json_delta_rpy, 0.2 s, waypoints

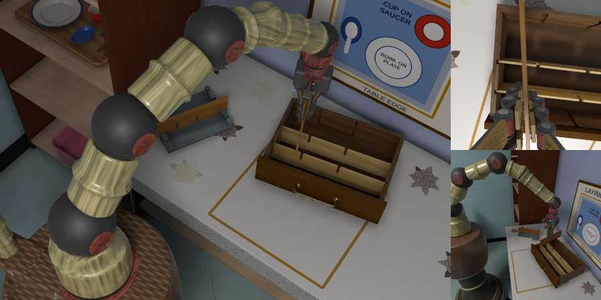R 693 -215 201, 1 1 -100, 23 -97 0, 4. Base. Camera -356 -478 1471, 53 25 -81, 46 -88 3

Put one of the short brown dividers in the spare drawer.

{"arm": {"position": {"x": -2.1, "y": -24.7, "z": -25.1}, "rotation": {"roll": -0.2, "pitch": -0.1, "yaw": -8.9}, "grip": 0.00}, "base": {"forward": 0.0, "left": -0.1, "turn_left": 0.0}}
